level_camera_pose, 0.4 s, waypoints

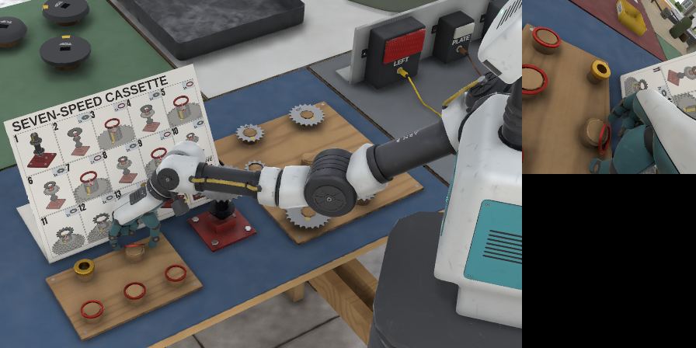R -220 1274 1266, -3 100 0, -98 -3 -19, 38, tips 15 11 124, 15 83 125, 6 44 74, -10 40 66, -22 39 59. Base. Camera 1296, 2 65 76, 100 -3 0
R445819567497600500402497481038t500500500i500500500m500500500r500500500l500500500 B500500500

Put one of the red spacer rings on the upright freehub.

R445819567497600500402497481021t500511499i500487499m500500499r500500499l500500499
